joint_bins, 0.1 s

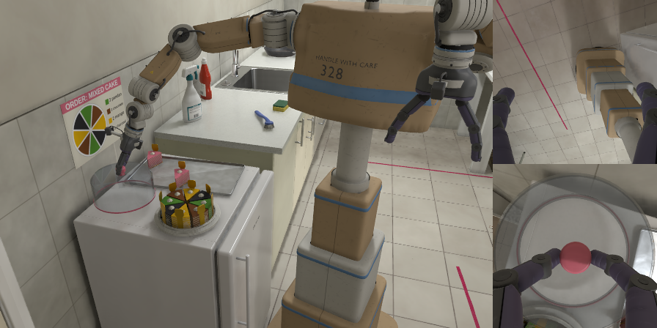R joints 79 67 -123 62 -37 -7 -116, 366 -698 152, 20 -36 -91, -88 -48 0, 25, tips 0 -21 145, 0 21 146. L joints 134 19 -123 79 -84 43 -130, 429 251 502, 0 0 -100, 0 -100 0, 126, tips 0 75 146, 0 -74 147. Torso joints 736. Base. Camera 1168 308 824, -75 -46 -48, -52 85 -1

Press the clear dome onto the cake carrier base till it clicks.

144 139 132 151 111 115 128 21 128 128 128 128 128 128 128 128 128 128 128 128 128 255 128 128 128 128 128 128 128 128 128 128
